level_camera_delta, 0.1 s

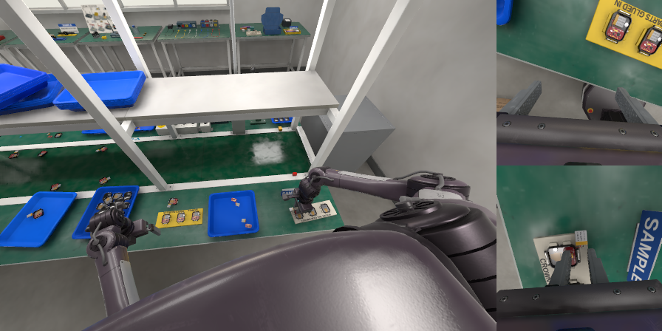R 248 799 317, 0 100 -1, -19 1 98, 24. L -430 720 160, 0 100 0, 94 0 35, 110. Base. Camera 827, 0 81 59, 100 0 0

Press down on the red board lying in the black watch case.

R500511499501500500499 L500500502500500500500 B500500500
